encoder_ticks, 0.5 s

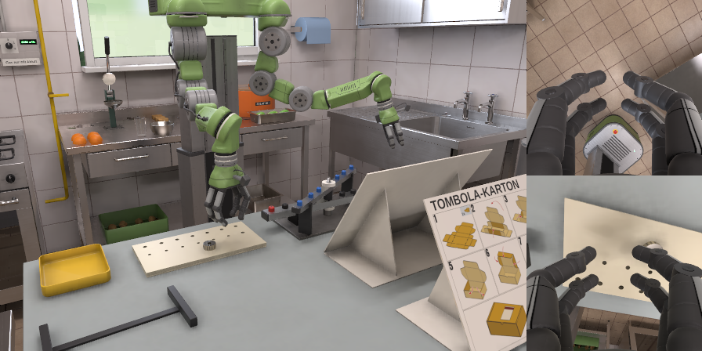R joints 21 4 68 23 141 118 -154, 539 -375 90, 0 1 -100, 5 -100 -1, 39, tips 19 -27 147, 18 28 147, -18 27 147, -18 -28 147. L joints 38 -17 73 53 143 108 -117, 470 506 137, 24 23 -94, 71 -70 1, 18, tips 18 17 146, 18 -17 147, -18 -17 147, -18 17 147. Torso joints 847. Base. Camera 1433 -992 554, -73 61 -31, 64 77 -1
2293,2097,2821,2313,3652,3386,300,39,19,-27,147,18,28,147,-18,27,147,-18,-28,147,2475,1854,2880,2649,3678,3282,713,18,18,17,146,18,-17,147,-18,-17,147,-18,17,147,847,0,0,2048

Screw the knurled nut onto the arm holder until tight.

2368,2194,2675,2288,3709,3274,298,39,19,-27,147,18,28,147,-18,27,147,-18,-28,147,2475,1854,2880,2649,3678,3282,713,18,18,17,146,18,-17,147,-18,-16,146,-18,16,147,848,0,0,2048
